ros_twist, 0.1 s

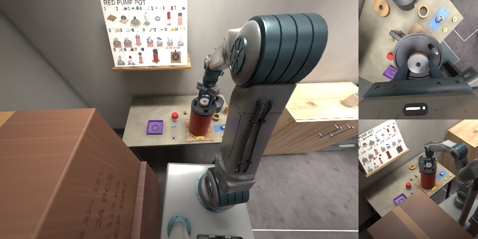R 495 23 1011, -1 0 -100, -66 -75 0, 55. Base. Head 2 54. Camera -4 153 1512, 58 2 -81, 4 -100 0

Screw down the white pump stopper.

twist: {linear: {x: 0.000, y: 0.000, z: 0.000}, angular: {x: 0.00, y: 0.00, z: -2.18}}
gripper: {position: 0.046}
cmd_vel: {linear: {x: 0.000, y: 0.000}, angular: {z: 0.00}}
head: {pan: 0.00, tilt: 0.00}
